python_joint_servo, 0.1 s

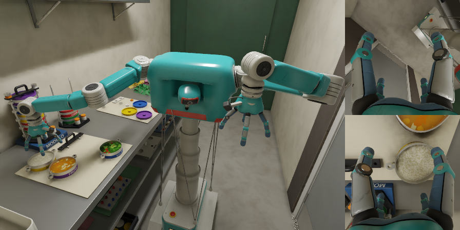R joints 76 24 109 58 -80 -84 -24, 467 -622 98, 0 -1 -100, 71 -71 0, 126, tips 0 -73 123, 73 0 123, 0 72 123, -73 0 123. L joints 79 69 -48 110 -76 108 -28, 408 278 340, 0 0 -100, 0 -100 0, 126, tips 0 73 123, 73 0 123, 0 -73 123, -73 0 123. Torso joints 479. Base. Camera 1011 236 696, -83 -29 -47, -33 95 0
right.servo_j([1.333, 0.420, 1.904, 1.009, -1.400, -1.459, -0.418])
right.gripper.move(0.126)
right.move_thumb(0.000, -0.073, 0.123)
right.move_index(0.073, 0.000, 0.123)
right.move_middle(0.000, 0.072, 0.123)
right.move_ring(-0.073, 0.000, 0.123)
left.servo_j([1.386, 1.203, -0.846, 1.928, -1.319, 1.884, -0.491])
left.gripper.move(0.126)
left.move_thumb(0.000, 0.073, 0.123)
left.move_index(0.073, 0.000, 0.123)
left.move_middle(0.000, -0.073, 0.123)
left.move_ring(-0.073, 0.000, 0.123)
torso.move(0.479)
base.move(0.000, 0.000, 0.000)

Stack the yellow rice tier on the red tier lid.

right.servo_j([1.329, 0.425, 1.903, 0.989, -1.402, -1.458, -0.405])
right.move_thumb(0.000, -0.073, 0.124)
right.move_index(0.072, 0.000, 0.123)
left.servo_j([1.386, 1.196, -0.850, 1.916, -1.324, 1.885, -0.498])
base.move(0.007, 0.000, 0.000)
